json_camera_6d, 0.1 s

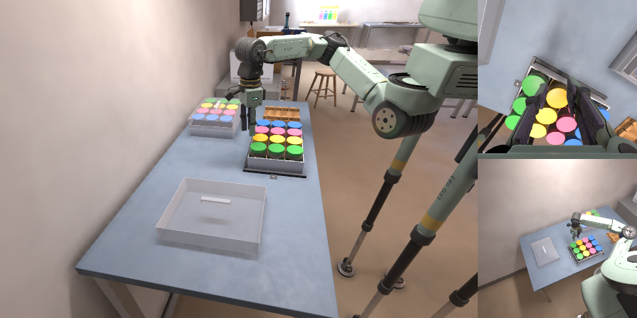R 37 -107 801, 2 81 58, -32 -55 77, 34. Base. Camera 506, -1 -82 -58
{"arm": {"position": [0.037, -0.107, 0.801], "rotation": [-0.948, 0.199, -0.249, -0.318, -0.549, 0.773], "gripper": 0.034}, "base": [0.000, 0.000, 0.000]}

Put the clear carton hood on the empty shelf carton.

{"arm": {"position": [0.014, -0.077, 0.760], "rotation": [-0.972, 0.147, -0.183, -0.234, -0.558, 0.796], "gripper": 0.034}, "base": [0.000, 0.000, 0.000]}
